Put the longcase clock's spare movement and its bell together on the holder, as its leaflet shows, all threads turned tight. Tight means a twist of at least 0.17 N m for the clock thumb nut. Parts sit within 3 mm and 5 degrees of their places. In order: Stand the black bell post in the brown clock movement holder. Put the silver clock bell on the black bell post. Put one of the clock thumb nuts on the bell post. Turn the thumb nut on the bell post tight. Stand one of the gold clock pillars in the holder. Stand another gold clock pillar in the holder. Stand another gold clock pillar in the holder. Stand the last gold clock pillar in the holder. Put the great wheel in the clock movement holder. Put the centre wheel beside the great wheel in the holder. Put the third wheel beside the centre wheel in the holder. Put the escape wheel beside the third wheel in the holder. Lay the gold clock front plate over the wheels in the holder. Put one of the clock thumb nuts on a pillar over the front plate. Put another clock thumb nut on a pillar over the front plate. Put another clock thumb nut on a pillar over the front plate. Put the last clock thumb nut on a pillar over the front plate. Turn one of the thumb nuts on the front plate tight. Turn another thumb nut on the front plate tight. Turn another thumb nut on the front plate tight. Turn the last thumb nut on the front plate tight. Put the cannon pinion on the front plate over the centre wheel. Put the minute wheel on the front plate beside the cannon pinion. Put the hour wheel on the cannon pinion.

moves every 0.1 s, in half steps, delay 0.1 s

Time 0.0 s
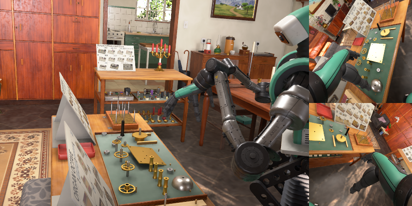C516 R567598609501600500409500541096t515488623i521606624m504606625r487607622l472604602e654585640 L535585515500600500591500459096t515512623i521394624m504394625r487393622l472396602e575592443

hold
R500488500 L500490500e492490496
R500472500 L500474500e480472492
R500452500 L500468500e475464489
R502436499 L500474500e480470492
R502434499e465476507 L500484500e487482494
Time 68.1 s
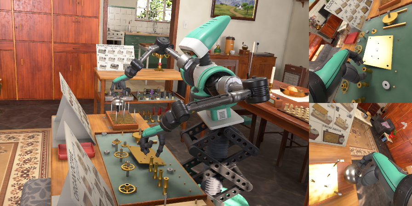C516 R456616685502600502401501512030t515524624i524569626m507569625r490540566l478538559e519548758 L509627520500600501589501454031t515476624i523430625m506430625r490460566l479461560e604560535

R499502503497398499500
R499500503498406501500
R499500503497410499500
R499502503497412499500
R498500501497410497500e485550501 Le500500500
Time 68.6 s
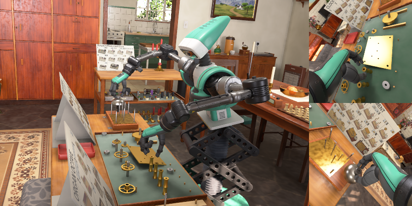C516 R457616685501600502428502431030t515524624i524569626m507569625r490540566l479539560e524558768 L509626520500600501589501454031t515476624i523430625m506430625r490460566l479461560e605561535

R498500501497404497500e468564487
R498502501497398497500
R500502500497394497500
R501500497499392496500
R501500497499390496500e438510419
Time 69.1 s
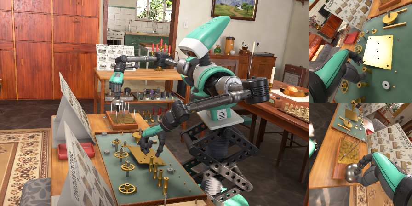C516 R456617686500600501499501400030t515524624i524569626m507569625r490540566l479539560e516568763 L509627520500600501589501454031t515476624i523430625m506430625r490460566l479461560e605561535

R501500497499388498500
R502500499499388498500e444494399
R502500499501390497500
R501498497501400497500
R501500497503408497500e473488412
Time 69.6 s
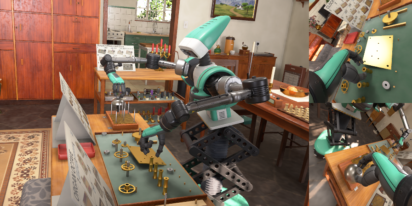C516 R456616686500600500583500444030t515524624i524569626m507569625r490540566l479539560e502569740 L509627520500600501589501454031t515476624i523430625m506430625r490460566l479461560e605560535

R501500497504412499500e485456421
R502496499503412501500e495430428
R501494502502414499500e505428431
R501494502502422499500e506448448
R500498500502434499500
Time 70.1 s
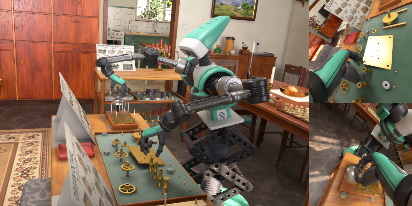C516 R456616686501600500598499521030t515524624i524569626m507569625r490540566l479539560e499558721 L509626520500600501589501454031t515476624i523430625m506430625r490460566l479461560e605560535

R500500500502460499500
hold
R500498500500498500500
hold
R500500500t500502500i500497500m500498500
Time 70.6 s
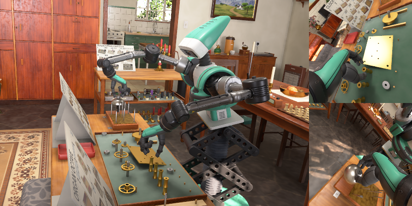C516 R456616686502600501587498550030t515524624i524569626m507569625r490540566l479539560e500555717 L509627520500600501589501454031t515476624i523430625m506430625r490460566l479461560e604561535

Rt500505500i500494500m500496500
Ri500494500
Rt500505500i500494499m500496500
Rt501500500i500494500m500496501e503492497
R502500499500502500500t500499500i500494500m500496500
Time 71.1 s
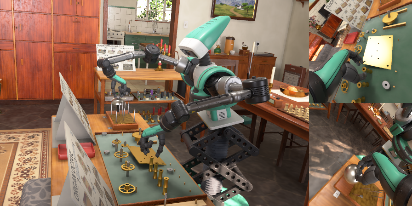C516 R456616686502600501587498550020t515528625i524562625m507565625r490540566l479539560e500555717 L509627520500600501589501454031t515476624i523430625m506430625r490460566l479461560e605560535

R500500500501504502500t500503499i500499499m500499499
R500500500500522500500t501511497i499497498m500497498r500500498l500500498
R500500500500544500500t502517495i498494497m499495497r500500497
R500502500500574500500t502518495i498492497m499492497r500500497l500500497
R502500499500596500500r500500497
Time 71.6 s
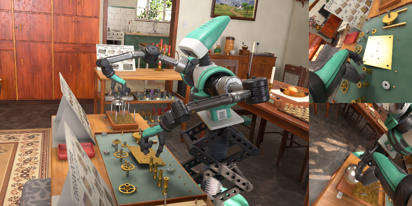C516 R456616686501600501595498530017t515530624i524561625m506564625r490540564l479539558e500555718 L509627520500600501589501454031t515476624i523430625m506430625r490460566l479461560e605561535

R502500499498608501500r500500497l501501497
R500500500498610501500t501513497i499493498m500493498r500500497
R500500500500612500500t500510497i499494498m500495498r500500497l501501498e525518603
R500500500500612500500t500511497m500494498r500501497l500500498
R498502501501612502500t500513496i498493498m500493497l500500498
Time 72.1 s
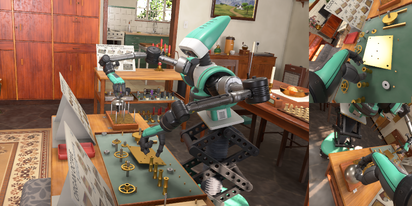C516 R457616686502600501579500438017t515530624i524561625m506564625r490540560l479540554e503559736 L509626520500600501589501454031t515476624i523430625m506430625r490460566l479461560e605560535

R498502501501610502500t501515495i498492497m500492497r500501498l500500498
R496502501499610503500i498491497r500501498
R496502501499610503500l500501499
R497500503499606503500r499501499l500501499
R495500504501600502500e551468540
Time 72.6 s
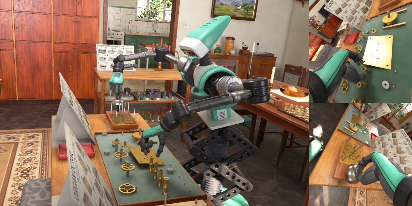C516 R457617685502600501492501400017t516530624i524561625m507564625r490542557l479541552e516558760 L509627520500600501589501454031t515476624i523430625m506430625r490460566l479461560e605560535

R495502504501594502500
R495502504501586502500
R496502506501580502500e516466499
R496502506503580501500t499516495r500501499e503488497
R496502506504584501500e487510494
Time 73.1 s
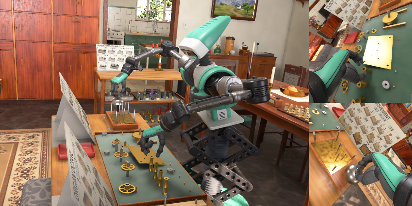C516 R457617685502600500419501441017t516530624i524561625m507563625r490542556l478542551e525550765 L509627520500600501589501454031t515476624i523430625m506430625r490460566l479461560e605561535

R496502506504590501500
R496500506503598501500
R496500506503606501500
R496500508504612501500
R498500507504614501500e448472406
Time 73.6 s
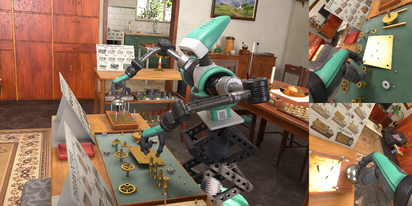C516 R456617685502600499401502516017t515530624i524561625m507563625r490543556l478542551e519547758 L509627520500600501589501454031t515476624i523430625m506430625r490460566l479461560e605561535

R498500507504612501500
R498500507504612499500e456492403
R500500506504612499500e462496405
R502500506504612499500i499494498e469504411
R502500506504612499500
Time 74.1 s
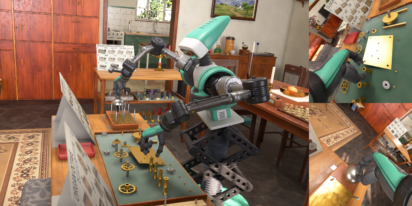C516 R456617685501600500460501591017t515529624i524560625m507563625r490543556l478542551e507544735 L509627520500600501589501454031t515476624i523430625m506430625r490460566l479461560e605560535

R503500503502612499500e475528437
R503498503502612499500e482520439
R503498503502604499500e487516447
R504500501501580497500e500494449 Le500500500
R504500501499560498500e514462434
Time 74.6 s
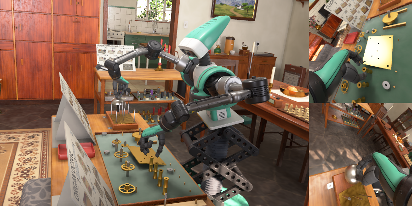C516 R456617686501600501552499586017t514530624i524560625m507563625r490543556l478542551e502549718 L509627520500600501589501454031t515476624i523430625m506430625r490460566l479461560e604560535

R503498501500536500500e518462446
R502496499501516502500
hold
hold
Rt501515496m499493497
